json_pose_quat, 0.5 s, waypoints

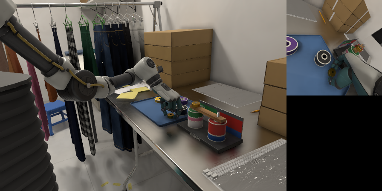R 527 -419 21, 0 0 -100, -4 -100 0, 31, tips 15 23 124, 23 69 126, 6 69 125, -10 41 66, -21 39 60. Base. Camera -191 -707 384, 81 47 -34, 48 -87 -6
{"arm": {"position": [0.527, -0.419, 0.021], "rotation": [0.002, -1.000, 0.019, 0.001], "gripper": 0.031, "thumb": [0.015, 0.023, 0.124], "index": [0.023, 0.069, 0.126], "middle": [0.006, 0.069, 0.125], "ring": [-0.010, 0.041, 0.066], "little": [-0.021, 0.039, 0.060]}, "base": [0.000, 0.000, 0.000]}

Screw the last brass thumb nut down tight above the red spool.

{"arm": {"position": [0.527, -0.419, 0.018], "rotation": [0.002, -1.000, 0.019, 0.000], "gripper": 0.010, "thumb": [0.016, 0.033, 0.122], "index": [0.024, 0.063, 0.124], "middle": [0.007, 0.062, 0.124], "ring": [-0.010, 0.041, 0.063], "little": [-0.020, 0.039, 0.057]}}
